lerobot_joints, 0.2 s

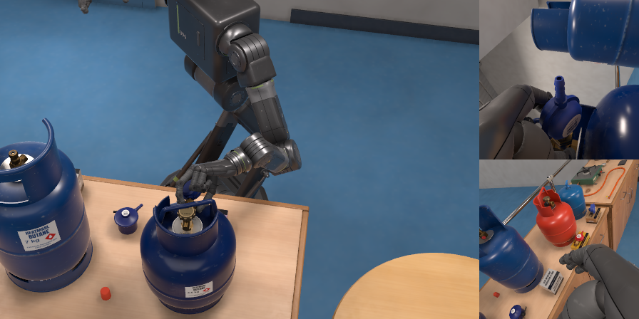R joints 115 31 -50 122 86 -104 141, 329 -24 504, 27 75 -60, 87 -46 -18, 96, tips 15 -12 123, 21 106 124, 4 106 125, -13 107 122, -28 104 102. L joints 3 41 47 115 65 -56 -59, 433 551 296, 78 44 -45, -63 55 -55, 38, tips 15 -20 124, 24 -73 125, 6 -73 126, -10 -40 64, -21 -39 57. Torso joints 385. Camera 948 1391 1621, -40 -51 -76, -80 59 3
{"right_j1.pos": 115.3, "right_j2.pos": 31.4, "right_j3.pos": -50.1, "right_j4.pos": 121.7, "right_j5.pos": 85.6, "right_j6.pos": -104.0, "right_j7.pos": 141.5, "right_grip.pos": 100, "right_thumb_x.pos": 14.9, "right_thumb_y.pos": -12.0, "right_thumb_z.pos": 123.1, "right_index_x.pos": 21.1, "right_index_y.pos": 105.6, "right_index_z.pos": 124.2, "right_middle_x.pos": 3.9, "right_middle_y.pos": 106.3, "right_middle_z.pos": 125.3, "right_ring_x.pos": -12.5, "right_ring_y.pos": 106.7, "right_ring_z.pos": 121.6, "right_little_x.pos": -28.1, "right_little_y.pos": 104.4, "right_little_z.pos": 102.2, "left_j1.pos": 3.3, "left_j2.pos": 40.6, "left_j3.pos": 47.1, "left_j4.pos": 115.5, "left_j5.pos": 65.2, "left_j6.pos": -56.4, "left_j7.pos": -59.3, "left_grip.pos": 39, "left_thumb_x.pos": 14.9, "left_thumb_y.pos": -20.4, "left_thumb_z.pos": 124.3, "left_index_x.pos": 23.9, "left_index_y.pos": -73.4, "left_index_z.pos": 125.0, "left_middle_x.pos": 6.2, "left_middle_y.pos": -72.9, "left_middle_z.pos": 125.5, "left_ring_x.pos": -10.0, "left_ring_y.pos": -39.9, "left_ring_z.pos": 63.6, "left_little_x.pos": -21.3, "left_little_y.pos": -39.3, "left_little_z.pos": 56.5, "t1.pos": 384.8}

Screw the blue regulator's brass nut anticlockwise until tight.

{"right_j1.pos": 115.2, "right_j2.pos": 31.4, "right_j3.pos": -50.1, "right_j4.pos": 121.7, "right_j5.pos": 85.6, "right_j6.pos": -104.0, "right_j7.pos": 141.4, "right_grip.pos": 100, "right_thumb_x.pos": 14.9, "right_thumb_y.pos": -12.0, "right_thumb_z.pos": 123.1, "right_index_x.pos": 21.1, "right_index_y.pos": 105.6, "right_index_z.pos": 124.3, "right_middle_x.pos": 3.9, "right_middle_y.pos": 106.3, "right_middle_z.pos": 125.3, "right_ring_x.pos": -12.6, "right_ring_y.pos": 106.7, "right_ring_z.pos": 121.6, "right_little_x.pos": -28.1, "right_little_y.pos": 104.3, "right_little_z.pos": 102.2, "left_j1.pos": 2.3, "left_j2.pos": 52.0, "left_j3.pos": 42.3, "left_j4.pos": 115.5, "left_j5.pos": 60.6, "left_j6.pos": -64.7, "left_j7.pos": -56.7, "left_grip.pos": 39, "left_thumb_x.pos": 14.9, "left_thumb_y.pos": -20.6, "left_thumb_z.pos": 124.3, "left_index_x.pos": 23.6, "left_index_y.pos": -73.6, "left_index_z.pos": 125.0, "left_middle_x.pos": 6.1, "left_middle_y.pos": -73.7, "left_middle_z.pos": 125.5, "left_ring_x.pos": -10.2, "left_ring_y.pos": -40.3, "left_ring_z.pos": 65.1, "left_little_x.pos": -21.2, "left_little_y.pos": -39.3, "left_little_z.pos": 58.4, "t1.pos": 384.8}
